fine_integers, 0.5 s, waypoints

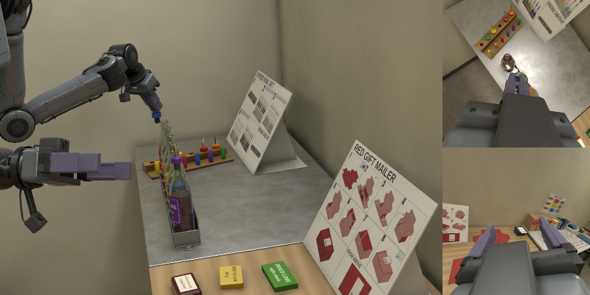R 459 -365 464, 99 -13 3, -14 -87 47, 94. L 278 597 300, 24 48 -84, 89 -45 0, 8. Base. Camera 786 -1239 788, -16 93 -32, 99 14 -9
45944,-36540,46396,18926,3360,18928,9400,27848,59749,29953,-23548,-14449,-6827,842,0,0,0

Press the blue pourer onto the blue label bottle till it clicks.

45948,-36519,46400,18927,3362,18931,9400,33051,48170,30378,-24769,-12996,-7160,12,13,2,1
